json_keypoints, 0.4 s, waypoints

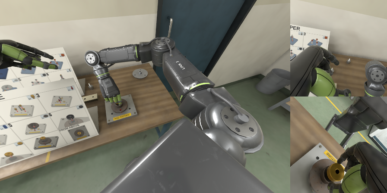R 427 -129 996, -1 0 -100, -99 11 1, 30, tips 15 16 124, 15 78 125, 6 43 74, -10 40 66, -22 39 59. L 523 17 1236, 0 -73 -68, -100 -1 0, 40, tips 15 -9 124, 15 -85 125, 6 -43 74, -10 -40 66, -22 -39 60. Base. Head -39 51. Camera 84 -46 1418, 49 -40 -78, -63 -78 0
{"right": {"points": [427.5, -128.9, 1116.0, 451.2, -131.8, 995.8, 401.9, -126.3, 996.2], "thumb": [14.9, 16.0, 124.4], "index": [15.1, 78.0, 125.3], "middle": [6.3, 43.4, 74.0], "ring": [-9.8, 40.3, 65.8], "little": [-21.6, 38.7, 59.0]}, "left": {"points": [522.9, 104.2, 1318.1, 493.4, 16.5, 1236.1, 553.2, 16.8, 1235.9], "thumb": [15.3, -9.1, 124.3], "index": [15.0, -84.7, 125.2], "middle": [6.3, -43.2, 73.9], "ring": [-10.3, -40.3, 66.0], "little": [-21.6, -39.5, 59.5]}, "base": [0.0, 0.0, 0.000], "head": [-0.676, 0.887]}

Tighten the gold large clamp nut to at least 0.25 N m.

{"right": {"points": [427.5, -128.9, 1115.3, 448.8, -132.6, 995.3, 406.1, -127.4, 995.2], "thumb": [14.9, 21.0, 124.4], "index": [15.1, 73.0, 125.3], "middle": [6.3, 43.6, 73.4], "little": [-21.4, 38.7, 59.1]}, "left": {"points": [523.1, 102.9, 1317.9, 493.5, 15.3, 1235.7, 553.3, 15.6, 1235.6], "thumb": [15.3, -9.7, 124.1], "middle": [6.4, -43.9, 73.4], "ring": [-10.3, -40.2, 65.9], "little": [-20.9, -39.6, 58.9]}, "base": [-0.1, -0.1, 0.000], "head": [-0.674, 0.886]}
